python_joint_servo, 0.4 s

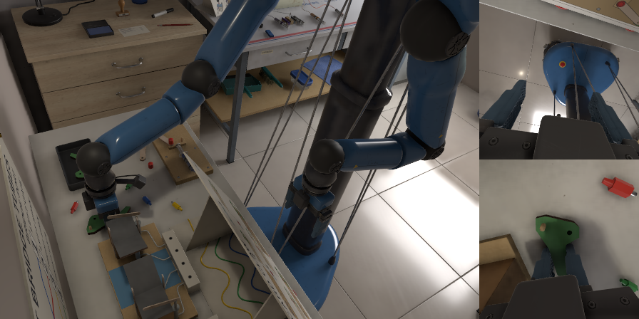R joints -13 39 45 0 -83 21, 632 -91 12, 0 0 -100, -14 -99 0, 21. L joints -10 -34 139 0 -105 10, 222 190 70, 0 0 -100, 0 -100 0, 94. Torso joints 725. Base. Camera 750 521 838, -46 -54 -71, -82 57 10
right.servo_j([-0.222, 0.675, 0.781, -0.001, -1.457, 0.361])
right.gripper.move(0.021)
left.servo_j([-0.180, -0.592, 2.425, 0.000, -1.833, 0.180])
left.gripper.move(0.094)
torso.move(0.725)
base.move(0.000, 0.000, 0.000)

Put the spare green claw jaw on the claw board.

right.servo_j([-0.222, 0.661, 0.847, -0.001, -1.509, 0.361])
right.gripper.move(0.016)
